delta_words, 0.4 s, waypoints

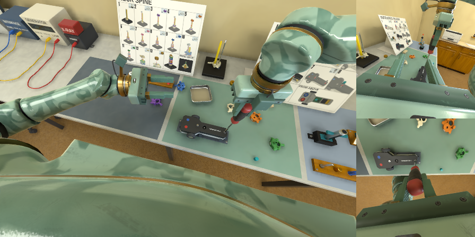R 189 350 198, 1 100 -3, 100 -1 -5, 28. L -26 348 287, 100 7 2, 1 2 -100, 50. Base. Camera 1361, 0 89 45, 100 0 0

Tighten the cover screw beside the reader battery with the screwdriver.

R left 1 down 3 away 2 cw 57 close 28 L right 0 tipaway 0
